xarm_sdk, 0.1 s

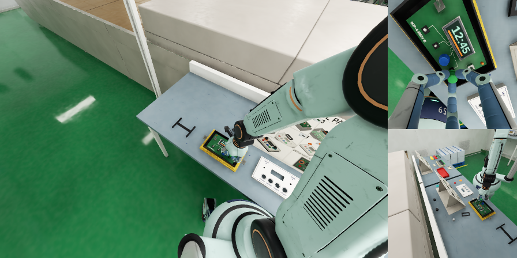R 284 61 913, 1 -1 -100, 1 -100 2, 15, tips 0 -15 146, 13 8 146, -14 8 146. Base. Camera 38 218 1536, 51 6 -86, 12 -99 0
arm.set_servo_cartesian([283.7, 60.5, 912.9, 179.1, -0.8, 0.4])
arm.set_gripper_position(87)
arm.move_thumb(0.0, -14.6, 145.7)
arm.move_index(13.1, 7.5, 146.2)
arm.move_middle(-14.2, 7.5, 145.7)
base.move(0.0, 0.0, 0.0)

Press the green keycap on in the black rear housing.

arm.set_servo_cartesian([284.2, 60.6, 898.3, 179.1, -0.8, 0.4])
arm.set_gripper_position(3)
arm.move_thumb(0.0, -4.9, 140.8)
arm.move_index(-0.7, -0.7, 138.7)
arm.move_middle(-1.0, 0.3, 138.6)
base.move(-0.2, 0.0, 0.0)
